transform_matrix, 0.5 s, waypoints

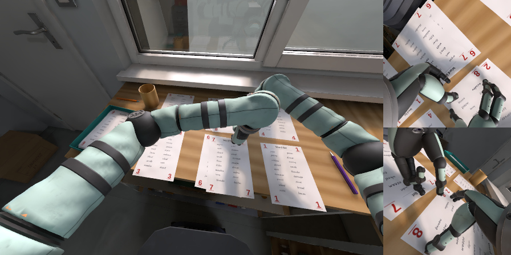R 590 -112 9, -15 7 -99, 4 100 6, 81, tips 13 -22 97, 17 101 97, 3 101 99. L 532 -112 39, 74 -2 -67, 67 -2 74, 17, tips 13 -19 105, 13 -59 106, 5 -37 62. Base. Head 6 36. Camera 236 8 451, 59 9 -80, 10 -99 -3
right matrix: -0.987 0.039 -0.153 0.590 0.029 0.997 0.065 -0.112 0.155 0.060 -0.986 0.009; gripper: 0.081; thumb: 0.013 -0.022 0.097; index: 0.017 0.101 0.097; middle: 0.003 0.101 0.099
left matrix: 0.030 0.669 0.743 0.532 1.000 -0.022 -0.021 -0.112 0.002 0.743 -0.669 0.039; gripper: 0.017; thumb: 0.013 -0.019 0.105; index: 0.013 -0.059 0.106; middle: 0.005 -0.037 0.062
base: 0.000 0.000 0.000
head: 0.107 0.628

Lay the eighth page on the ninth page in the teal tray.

right matrix: -0.988 0.035 -0.153 0.589 0.027 0.998 0.056 -0.124 0.154 0.051 -0.987 0.007; index: 0.017 0.100 0.097; middle: 0.004 0.101 0.099
left matrix: 0.030 0.669 0.743 0.532 1.000 -0.022 -0.021 -0.112 0.002 0.743 -0.669 0.040; thumb: 0.013 -0.018 0.105; index: 0.013 -0.059 0.105
